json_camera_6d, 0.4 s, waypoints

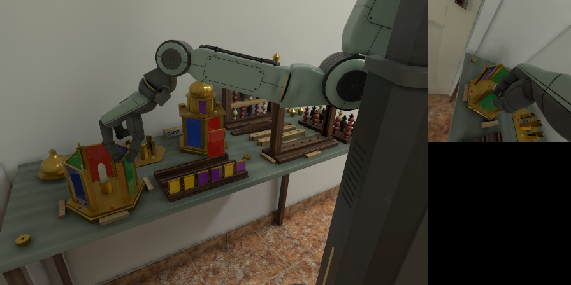R -211 33 624, -4 90 44, -100 -4 0, 0, tips 19 47 148, 30 65 150, 8 65 150, -13 51 67. Base. Camera 423, -1 -90 -43
{"arm": {"position": [-0.211, 0.033, 0.624], "rotation": [-0.019, 0.442, -0.897, -0.999, -0.045, -0.001], "gripper": 0.000, "thumb": [0.019, 0.047, 0.148], "index": [0.030, 0.065, 0.150], "middle": [0.008, 0.065, 0.150], "ring": [-0.013, 0.051, 0.067]}, "base": [0.000, 0.000, 0.000]}

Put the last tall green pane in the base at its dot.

{"arm": {"position": [-0.212, 0.032, 0.623], "rotation": [-0.019, 0.442, -0.897, -0.999, -0.045, -0.001], "gripper": 0.003, "thumb": [0.019, 0.044, 0.149], "index": [0.030, 0.068, 0.150], "middle": [0.008, 0.067, 0.150], "ring": [-0.013, 0.051, 0.067]}, "base": [0.000, 0.000, 0.000]}
